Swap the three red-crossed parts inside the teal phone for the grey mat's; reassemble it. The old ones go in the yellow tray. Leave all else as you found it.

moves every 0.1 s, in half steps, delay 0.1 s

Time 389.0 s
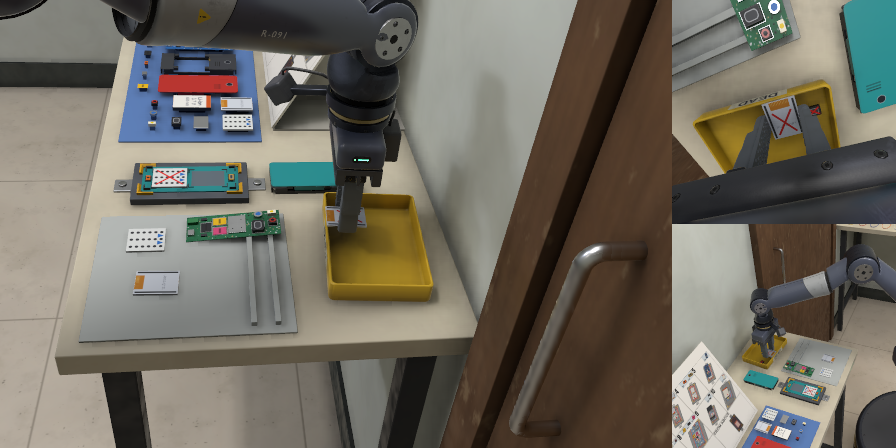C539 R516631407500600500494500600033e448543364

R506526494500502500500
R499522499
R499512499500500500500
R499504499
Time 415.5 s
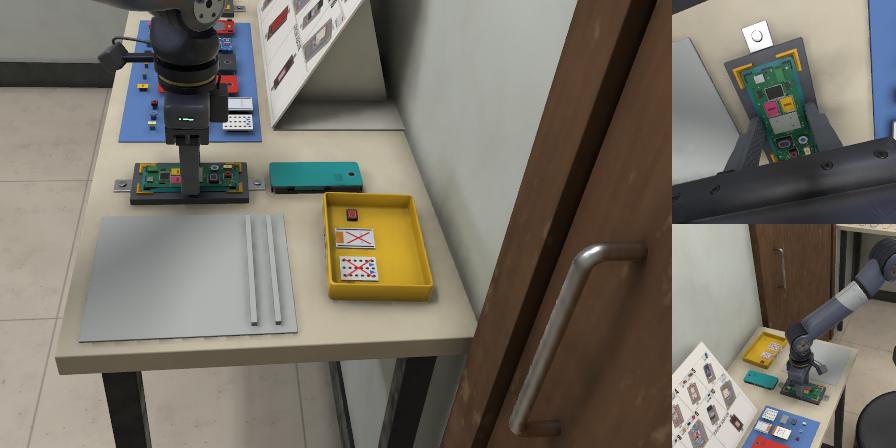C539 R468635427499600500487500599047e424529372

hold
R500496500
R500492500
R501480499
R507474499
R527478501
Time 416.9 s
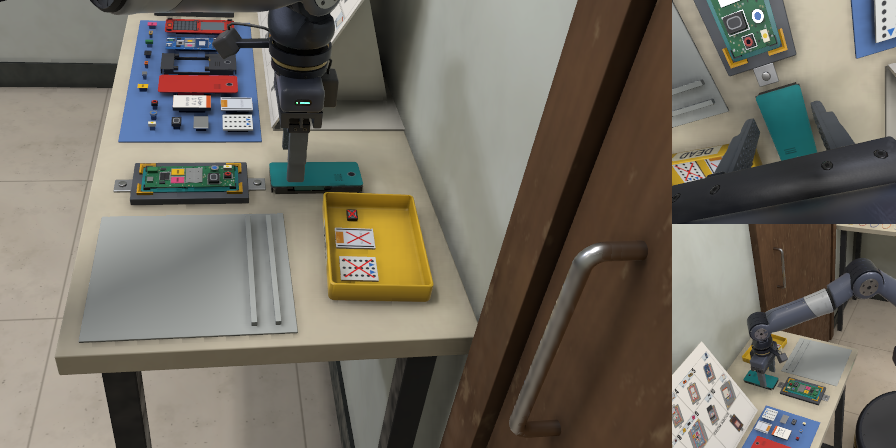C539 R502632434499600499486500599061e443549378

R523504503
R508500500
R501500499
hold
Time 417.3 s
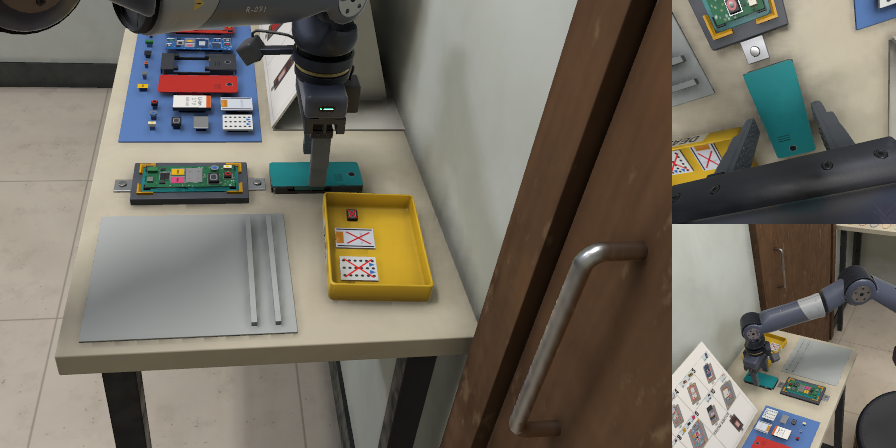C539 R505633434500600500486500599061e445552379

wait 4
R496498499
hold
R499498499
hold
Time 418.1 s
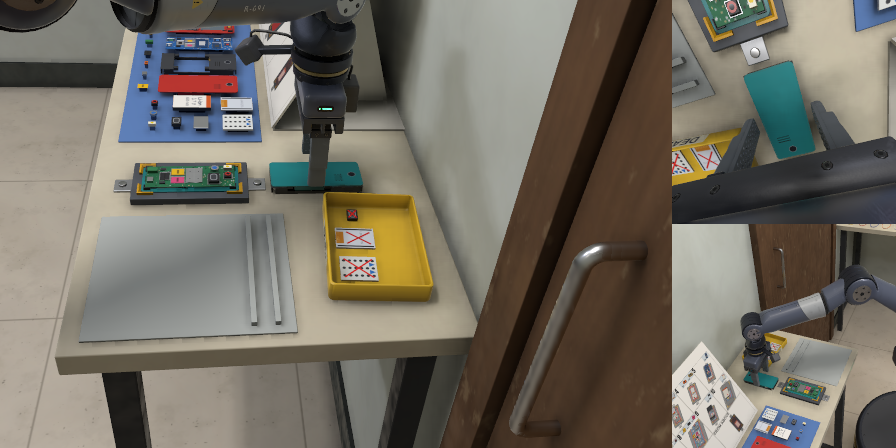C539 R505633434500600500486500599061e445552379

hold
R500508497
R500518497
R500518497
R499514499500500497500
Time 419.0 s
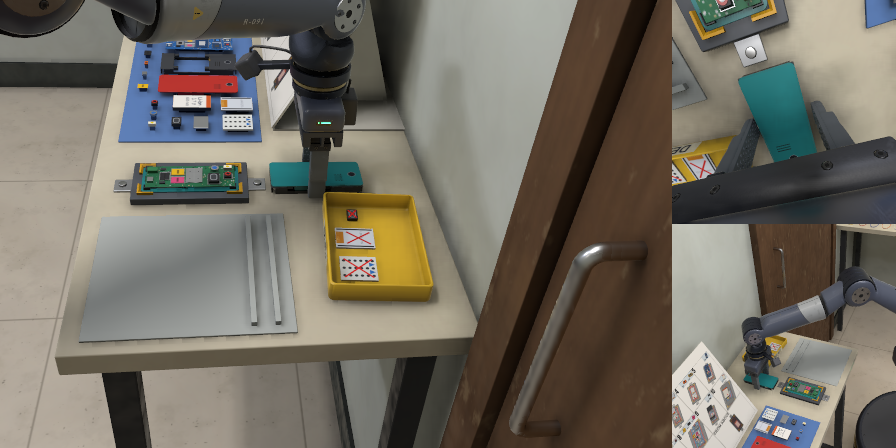C539 R505638434501600500486500599061e445553379

R499498499
hold
hold
hold
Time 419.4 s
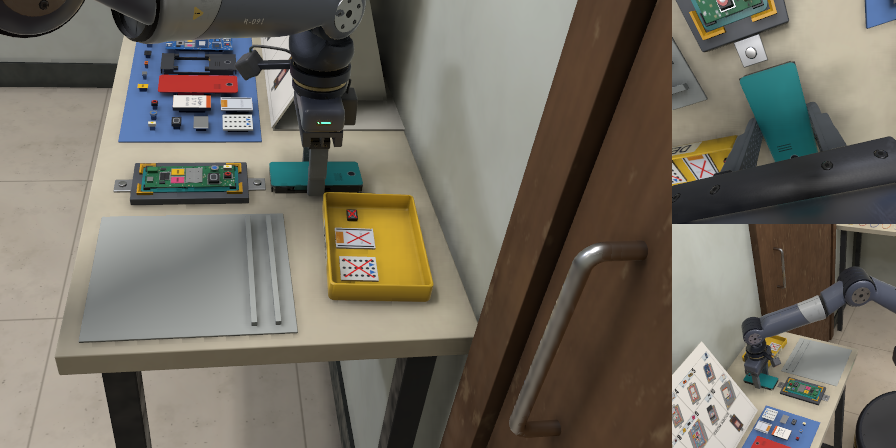C539 R505638434501600500486500599051e445553379

hold
R499496499
R499490499
R497476497
R494466497
R476462496
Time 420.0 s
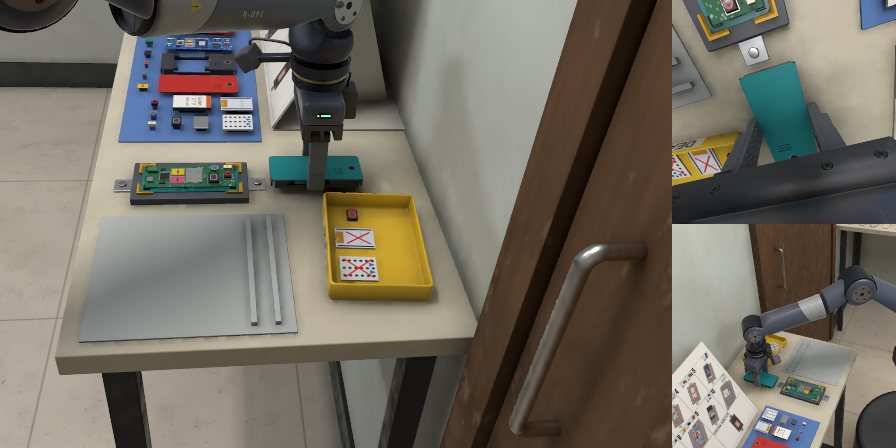C539 R505633434501600500486500599051e444551378

R453466493
R428476488
R411488485
R402494482500500503500
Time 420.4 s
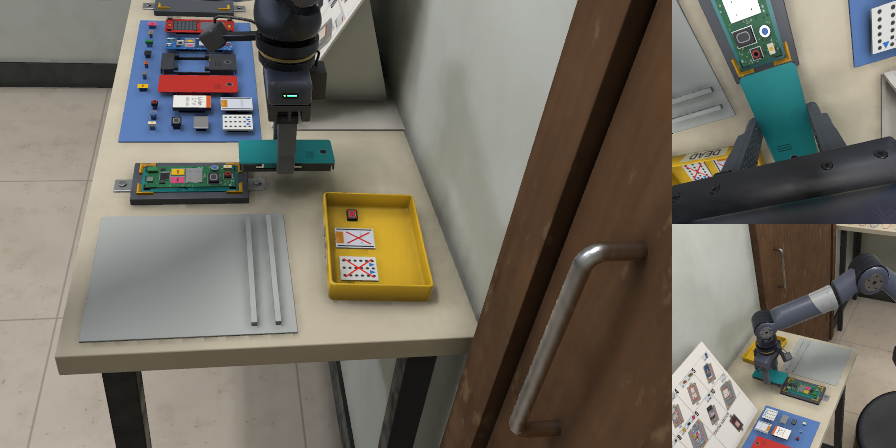C539 R491629431501600500486500599051e435538375

R399498482
R407500484
R421500486
R446508492
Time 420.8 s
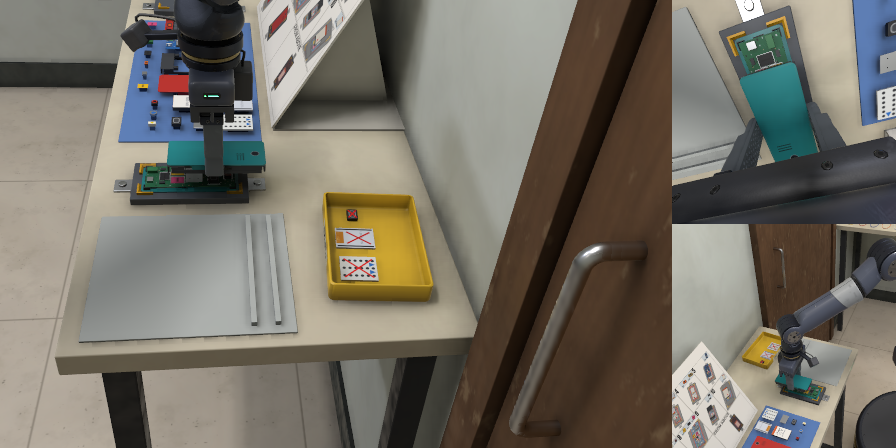C539 R471629428500600500486500599051e424528371

R472516495
R489516497
R496510499
hold
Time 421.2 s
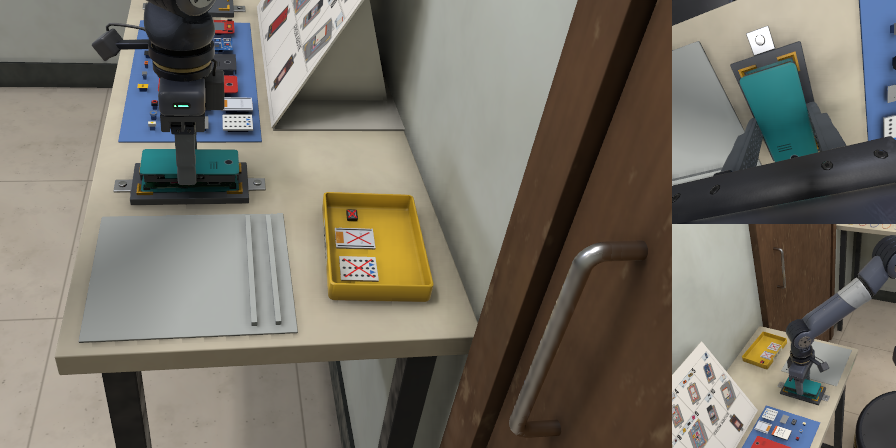C539 R467632427500600500486500599051e423527371

R500500497
hold
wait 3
R499502499501500499500
R499506499
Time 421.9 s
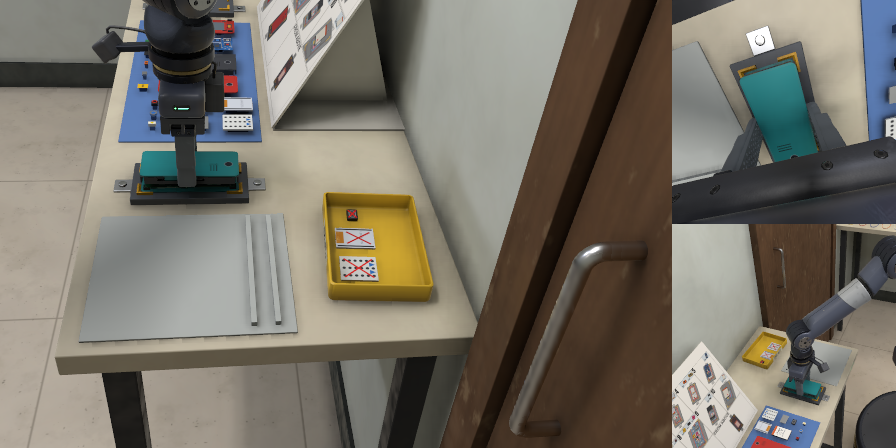C539 R467632427500600500486500599051e423527371

R499508499
R500506497
R500504497
R499504499
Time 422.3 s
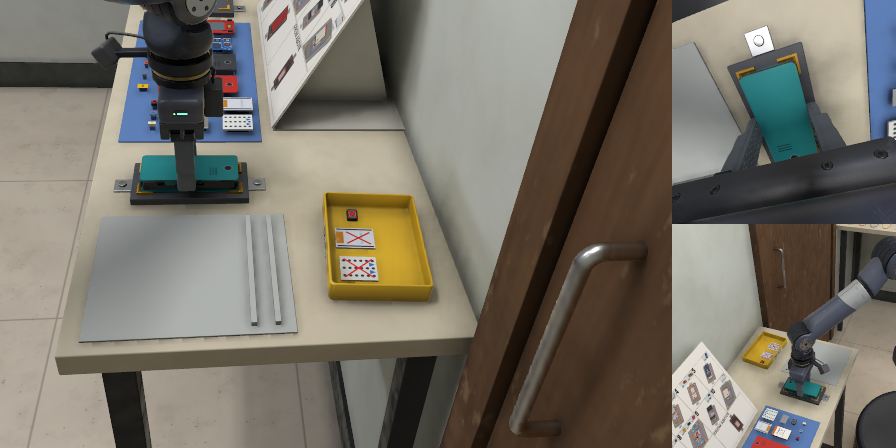C539 R467634427500600500486500599051e423528371

hold
R499500499500500500510
R499500499501500499506
hold
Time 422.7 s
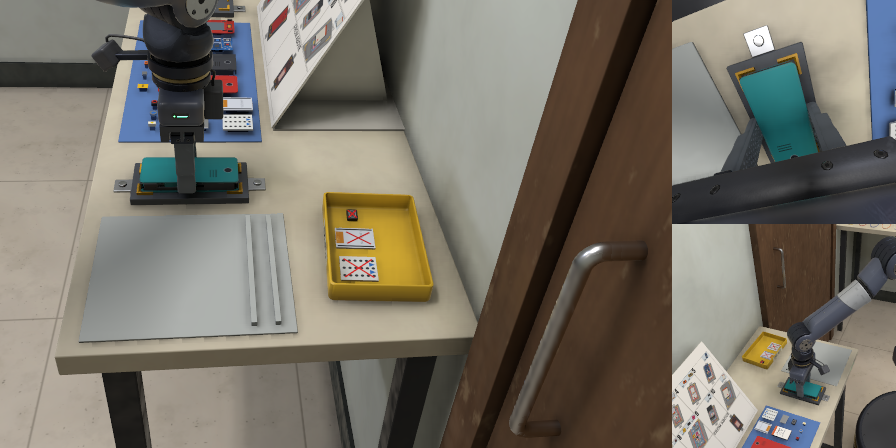C539 R467635427500600500486500599058e423528371

hold
R501500499
hold
hold
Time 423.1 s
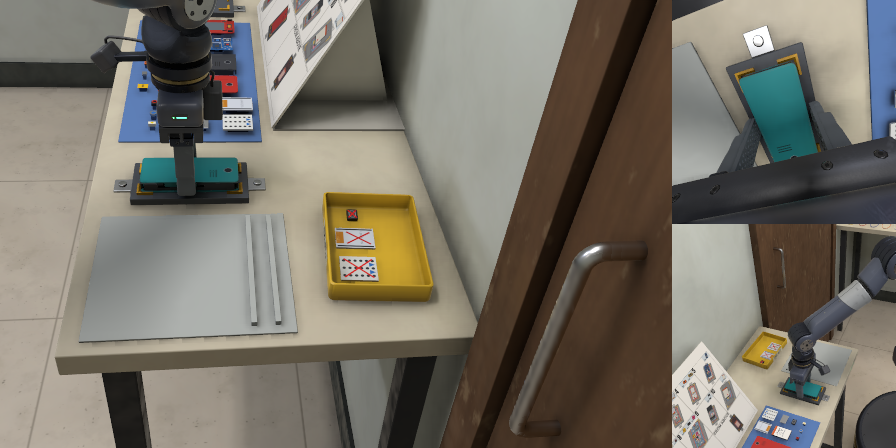C539 R467635427501600501486499599057e423528371

hold
R499492499
R499484499
R503482500499500501500
R507484499497500503500
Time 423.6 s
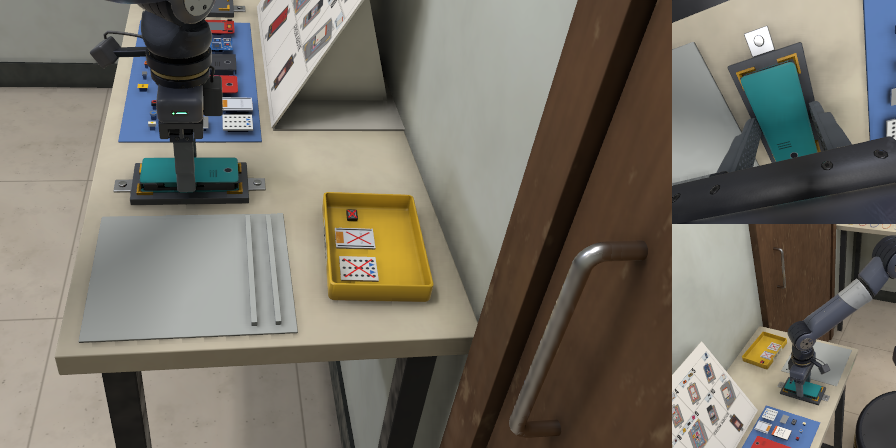C539 R467633427501600501486499599057e422527371

R504490499
hold
hold
R500498497500500500478
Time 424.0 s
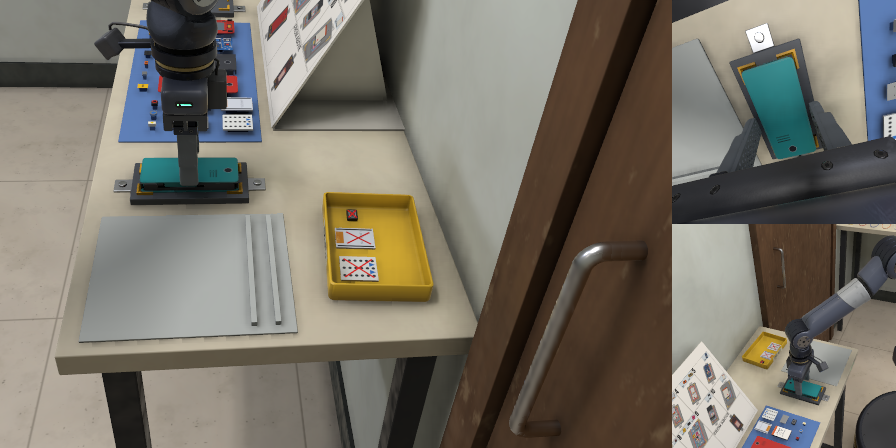C539 R467631427500600500486500599057e423527371

hold
hold
hold
R500500500
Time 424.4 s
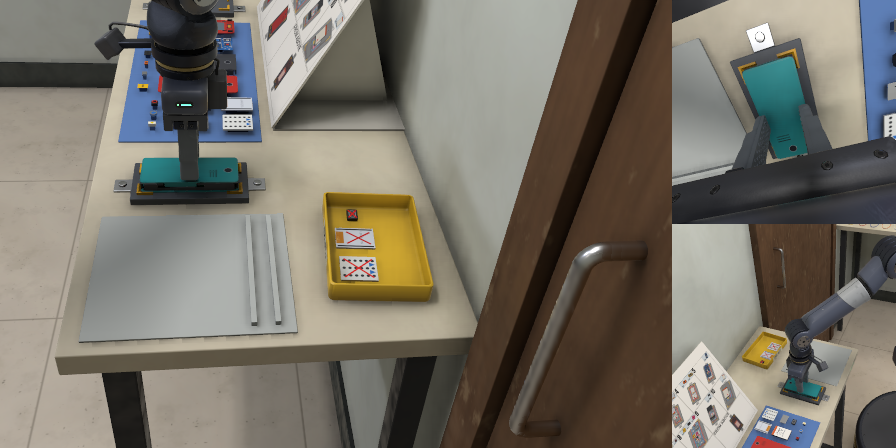C539 R468631427499600499486500599035e423527371

R500502500
R499506499
R499510499
R500514497
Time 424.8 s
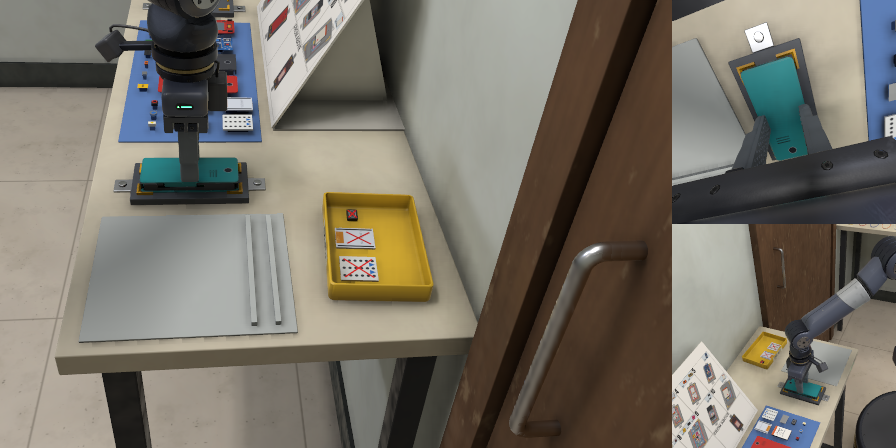C539 R468632427500600500486500599035e423528371

R500518497
R500524497
R499528499
R499532499
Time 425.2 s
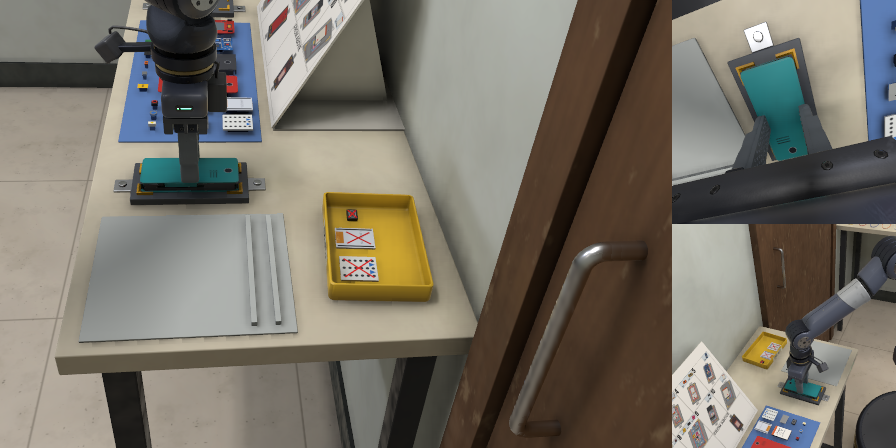C539 R468632427500600500486500599035e423528371

R499534499
R499536499
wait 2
R499526499
R499516499
R499504499
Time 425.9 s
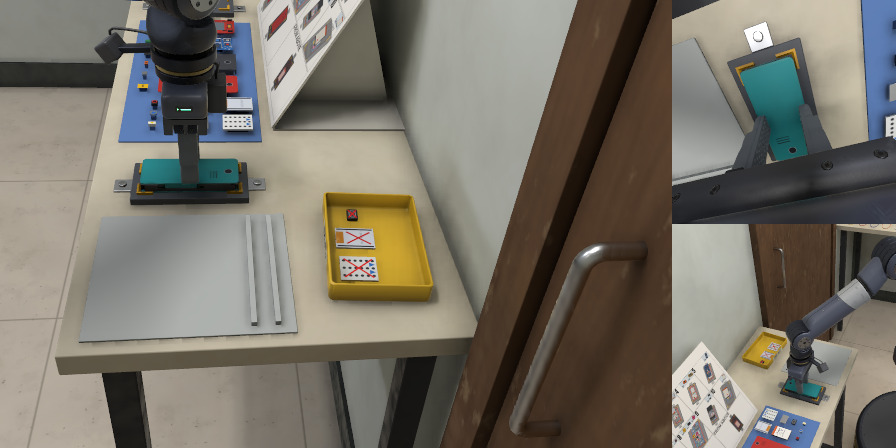C539 R468632427500600500486500599035e423528371

R499490499
R494474497
R493460496500500500540
R490450496500500500540
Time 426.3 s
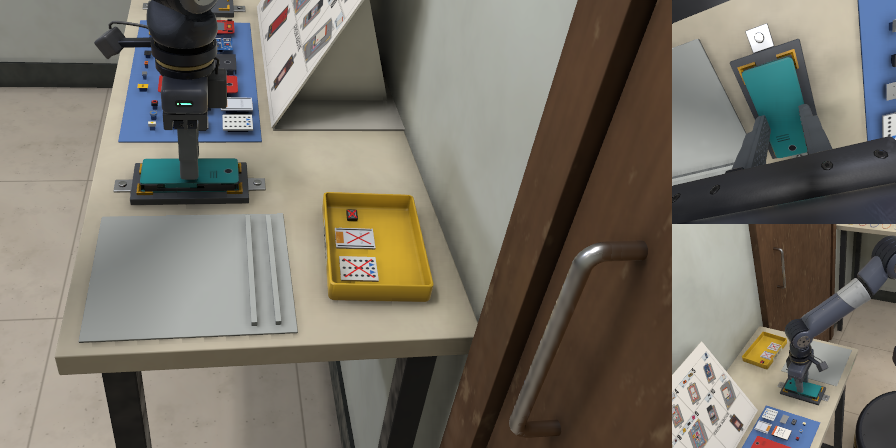C539 R467630427499600499486500599035e422527370

R490446499501500499540
R490446499501500499534
R490450496
R491462497
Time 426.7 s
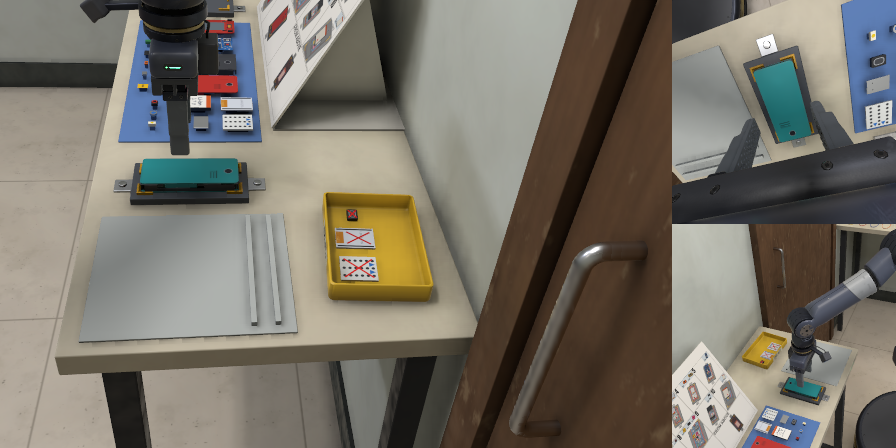C539 R465619427500600500486500599064e418523366

R496478499
R499490499
hold
hold
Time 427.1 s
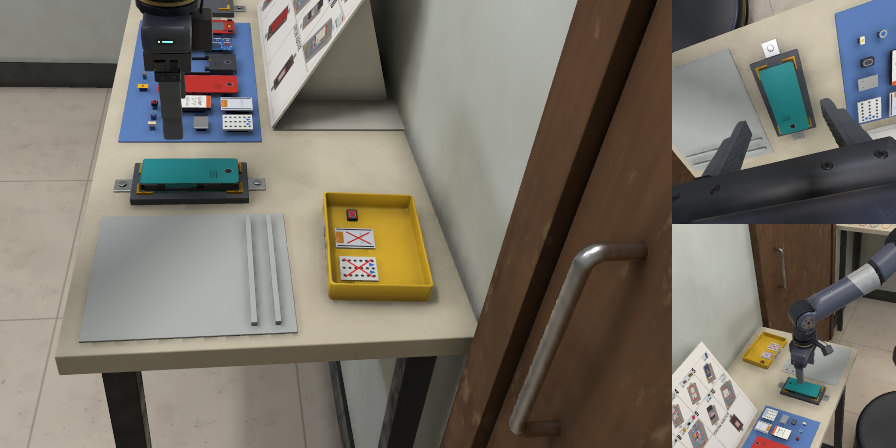C539 R464613426500600500486500599080e417521365

hold
hold
hold
hold
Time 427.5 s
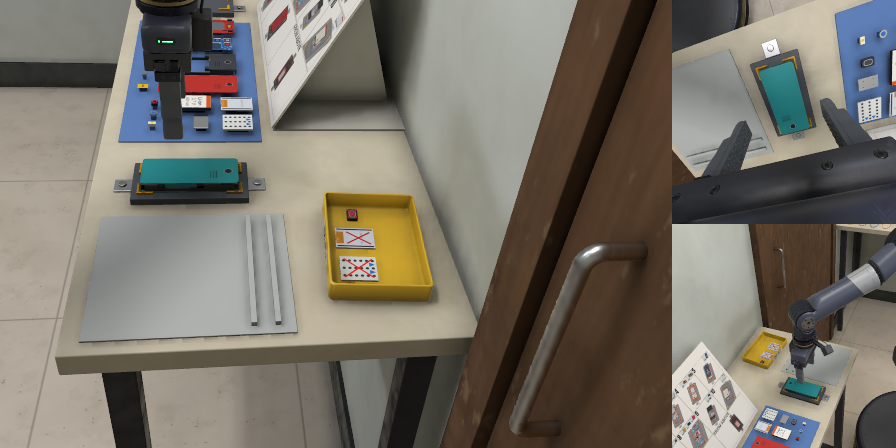C539 R464613426500600500486500599080e417521365

R500500497
hold
hold
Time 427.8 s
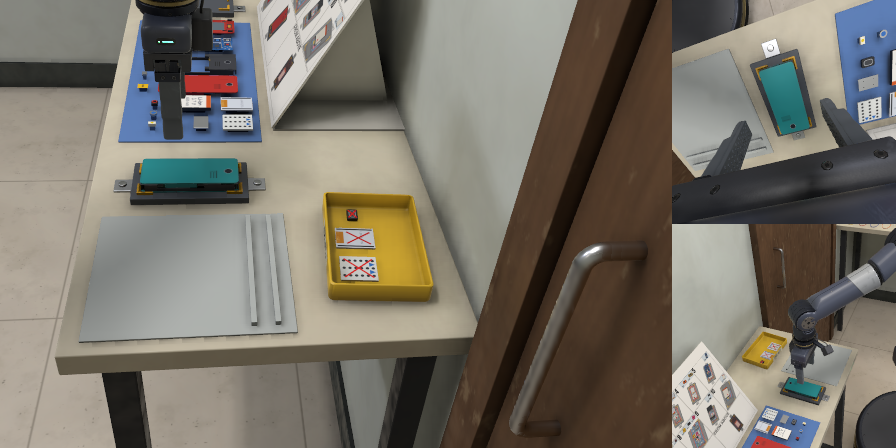C539 R464613426500600500486500599080e417521364

hold
hold
hold
hold
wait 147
done
